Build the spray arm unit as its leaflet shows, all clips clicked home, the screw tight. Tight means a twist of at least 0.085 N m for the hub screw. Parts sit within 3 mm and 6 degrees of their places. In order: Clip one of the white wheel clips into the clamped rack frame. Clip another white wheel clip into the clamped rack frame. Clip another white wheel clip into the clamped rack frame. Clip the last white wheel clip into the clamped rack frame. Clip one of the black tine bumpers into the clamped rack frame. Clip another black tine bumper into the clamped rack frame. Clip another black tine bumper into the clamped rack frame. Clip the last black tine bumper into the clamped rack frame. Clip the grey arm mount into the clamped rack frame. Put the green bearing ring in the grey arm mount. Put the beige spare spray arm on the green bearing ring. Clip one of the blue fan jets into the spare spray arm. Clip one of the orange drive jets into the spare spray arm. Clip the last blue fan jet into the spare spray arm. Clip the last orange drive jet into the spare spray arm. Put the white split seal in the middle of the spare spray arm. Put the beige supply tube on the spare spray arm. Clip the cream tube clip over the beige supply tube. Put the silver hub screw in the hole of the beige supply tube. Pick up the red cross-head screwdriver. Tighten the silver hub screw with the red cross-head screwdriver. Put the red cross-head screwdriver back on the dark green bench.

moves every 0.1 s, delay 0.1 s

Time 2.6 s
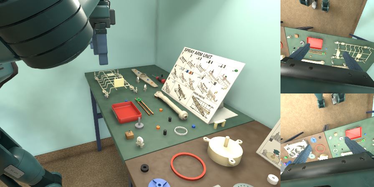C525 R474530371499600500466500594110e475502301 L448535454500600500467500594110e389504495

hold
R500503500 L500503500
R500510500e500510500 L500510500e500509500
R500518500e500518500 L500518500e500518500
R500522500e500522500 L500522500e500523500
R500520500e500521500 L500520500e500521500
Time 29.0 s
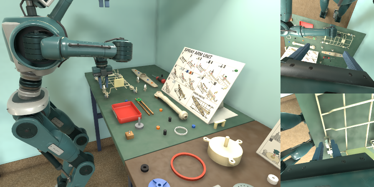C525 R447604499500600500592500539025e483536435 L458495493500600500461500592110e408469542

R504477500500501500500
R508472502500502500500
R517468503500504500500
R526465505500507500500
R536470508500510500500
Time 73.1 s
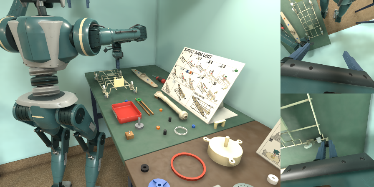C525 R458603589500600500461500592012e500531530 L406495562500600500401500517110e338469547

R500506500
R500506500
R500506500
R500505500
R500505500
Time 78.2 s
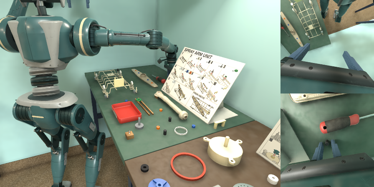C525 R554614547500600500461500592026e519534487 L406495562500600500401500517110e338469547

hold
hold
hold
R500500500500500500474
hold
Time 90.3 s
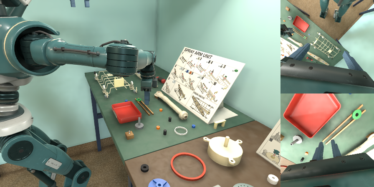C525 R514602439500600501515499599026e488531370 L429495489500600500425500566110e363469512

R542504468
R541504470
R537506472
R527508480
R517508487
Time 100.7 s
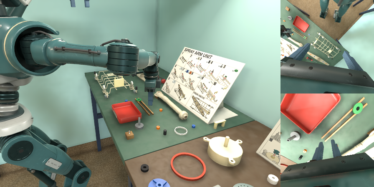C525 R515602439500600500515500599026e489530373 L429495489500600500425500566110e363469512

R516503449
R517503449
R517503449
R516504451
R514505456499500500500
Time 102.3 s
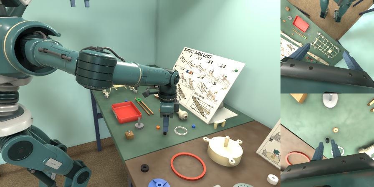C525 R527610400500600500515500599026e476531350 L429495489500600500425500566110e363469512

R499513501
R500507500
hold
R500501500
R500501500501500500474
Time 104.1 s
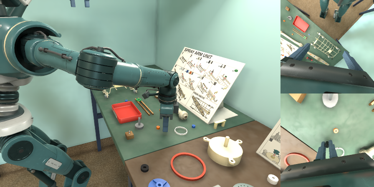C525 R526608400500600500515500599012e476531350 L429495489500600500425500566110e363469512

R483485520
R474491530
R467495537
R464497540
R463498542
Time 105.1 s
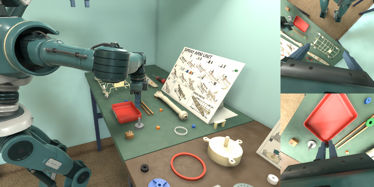C525 R495601436500600500515500599012e486530366 L429495489500600500425500566110e364469512

R463499541
R462498542e516498545
R462498542e513497549
R463498541e510498550
R462498542e506500554
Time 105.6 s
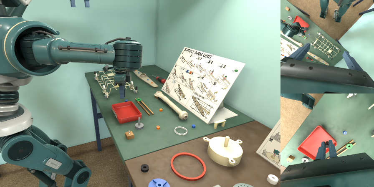C525 R477600456500600499515500599012e493530384 L429495489500600500425500566110e363469512

R463497541e502500554
R465498539e499501550
R467500536e495503548
R475503527e495503535
R484505517e496502522
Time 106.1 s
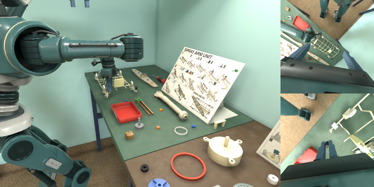C525 R459599476500600499515501599012e493530412 L429495489500600500425500566110e363469512

R493506508
R498505503
hold
hold
hold
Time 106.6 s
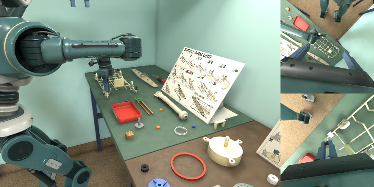C525 R454601481500600500515500599012e492531419 L429495489500600500425500566110e364469512

hold
hold
R501500499
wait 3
R500501500
R499503499
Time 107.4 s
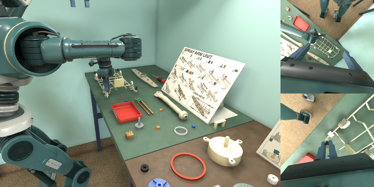C525 R455601481500600500515500599012e492531418 L429495489500600500425500566110e364469512

R499506499
R499506500
R500506500
R500505500
R500506500
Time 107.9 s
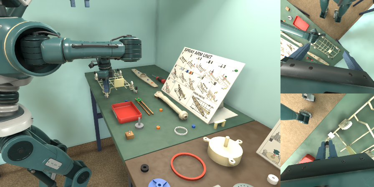C525 R455604481500600500515500599012e492533419 L429495489500600500425500566110e364469512

R500506500
R500506500
R500505500
R500505500
R500505500
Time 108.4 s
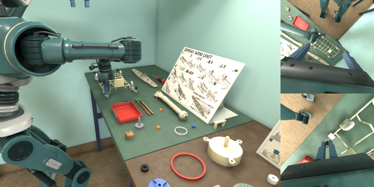C525 R455607481500600500515500599012e492534419 L429495489500600500425500566110e364469512

R500504500
R500503500
hold
hold
R500502500500500500514
R500501500500500500511
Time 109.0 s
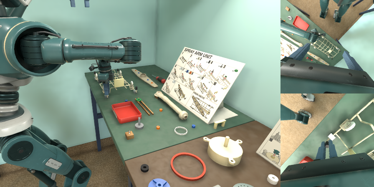C525 R455608481500600500515500599016e492535419 L429495489500600500425500566110e364469512

hold
R500499500
R500497500
R500494500
R500489500
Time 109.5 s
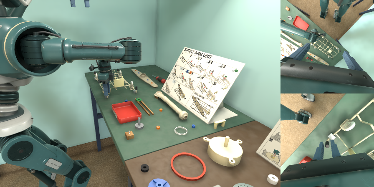C525 R455607481500600500515500599023e492535419 L429495489500600500425500566110e364469512

R500485499500500500503
R503483496
R507485490
R514489479
R521494469
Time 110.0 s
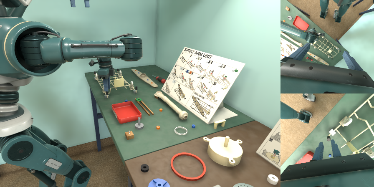C525 R456600478500600500515500599026e493531416 L429495489500600500425500566110e364469512

R527497460
R530499456
R531499455e496497443
R531499455e492497443
R531499455e487498443
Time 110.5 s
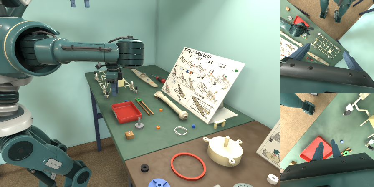C525 R472598454500600500515500599026e493529383 L429495489500600500425500566110e363469512

R531500454
R531499455
R530499454
R530499454
R530500455
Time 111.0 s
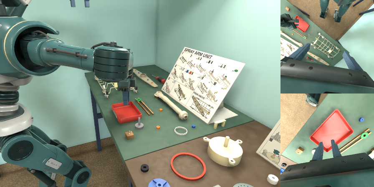C525 R488598430500600501515499599026e481530356 L429495489500600500425500566110e363469512

R529500458
R526501462
R520504471
R513506481
R506506492
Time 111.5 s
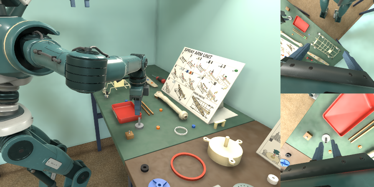C525 R499599413500600501515499599026e472530345 L429495489500600500425500566110e363469512

R502505498
hold
hold
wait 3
R499500501
hold
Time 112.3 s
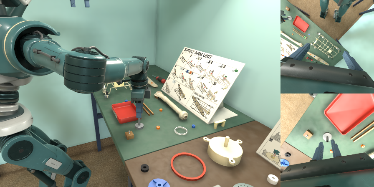C525 R500601412500600501515499599026e471530345 L429495489500600500425500566110e363469512

hold
hold
R500508500
R500517500
R500524500499500500500
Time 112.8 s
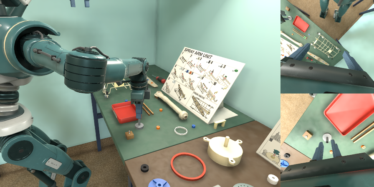C525 R500604412500600501515500599026e472530345 L429495489500600500425500566110e363469512

R500526500
R500521500
R500513500
hold
R500501500
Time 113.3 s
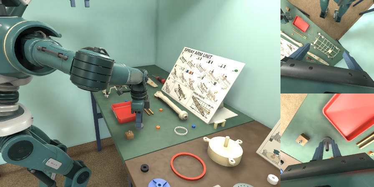C525 R500613412500600500515500599026e474530348 L429495489500600500425500566110e363469512

hold
R500500500500500500474
hold
hold
hold
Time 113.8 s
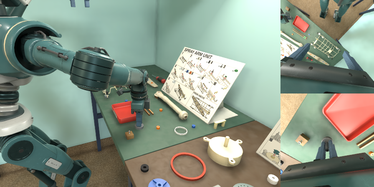C525 R500613412500600500515500599009e474530348 L429495489500600500425500566110e363469512

hold
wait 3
R500495500
R500488500
R500478500e494501495
R500473500e493502494
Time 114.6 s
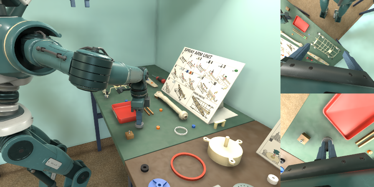C525 R500608412500600500515500599009e473530347 L429495489500600500425500566110e363469512

R500476500e494501495
R500483500e496501498
R499492500
hold
R500500500
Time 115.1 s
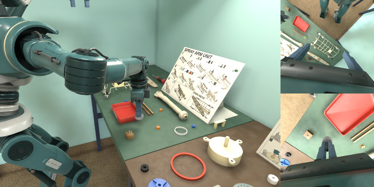C525 R500600412500600500515500599009e471531345 L429495489500600500425500566110e363469512

hold
B501501500
B507504500
B517510500
B529518500
B540525500
B548529500
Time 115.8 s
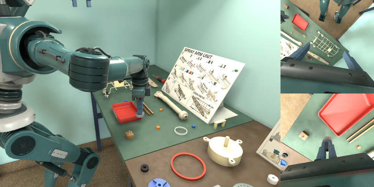C525 R501601422500600500515500599009e473531358 L431495499500600500425500566110e366469525

B552532500
B554533499
B552531499
B545527500
B536522500
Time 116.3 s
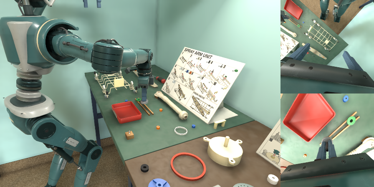C525 R507600451500600500515500599009e478531383 L436495528500600500425500566110e370469551

B526516500
B514509500
hold
hold
hold
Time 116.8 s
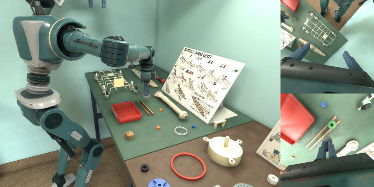C525 R509600464500600500515500599009e480531397 L439495542500600500425500566110e373469564

hold
hold
hold
hold
R500499500
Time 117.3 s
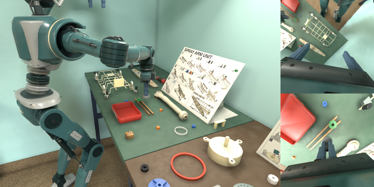C525 R509600464500600500515500599009e480531397 L439495541500600500425500566110e373469564

R500498500
R500496500
R499494501
R497492505
R493490510
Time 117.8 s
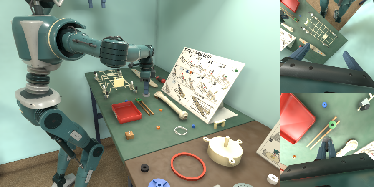C525 R508598465500600500515500599009e480531397 L439495541500600500425500566110e373469564

R486485521
R478481532
R473478539
R471477542
R470477543
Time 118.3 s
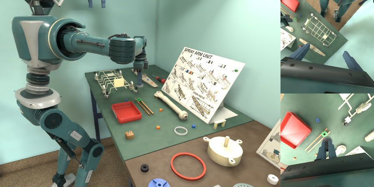C525 R497588481500600499515501599009e489529408 L439495541500600500425500566110e373469564

R470479543
R470482543e522488544
R470487544501500501500e520488548
R469493546e517489553
R468501546e513491557
